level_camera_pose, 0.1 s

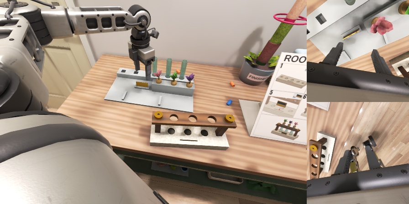R 319 251 86, 0 100 0, 51 0 -86, 36. L -46 360 483, 0 100 0, 61 0 -79, 69. Base. Head 40 49. Camera 482, 0 76 66, 100 0 0
R580563271500600500551500414036 L489590371500600500561500421069 B500500500 E500500

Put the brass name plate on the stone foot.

L487594375500600500584500445069
